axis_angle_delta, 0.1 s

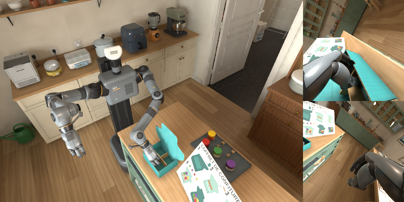R 592 -440 351, 0 0 -100, 100 -1 0, 20, tips 16 28 124, 25 65 125, 6 65 125, -13 40 66. L 692 -59 48, 6 38 -92, -100 7 -4, 21, tips 17 -28 123, 25 -68 124, 6 -65 125, -13 -40 66. Base. Camera 1263 -369 1162, -66 36 -66, 52 85 -5

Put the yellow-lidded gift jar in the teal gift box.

right gripper: 2.1; thumb: 0.0 0.0 0.0; index: 0.0 0.0 0.0; ring: 0.0 0.0 0.0
left position: 0.0 0.0 0.3; gripper: 1.8; thumb: 0.0 -0.2 0.0; index: 0.0 0.4 0.0; middle: 0.0 0.2 0.0; ring: 0.0 0.0 0.0
base: 0.0 0.0 0.0
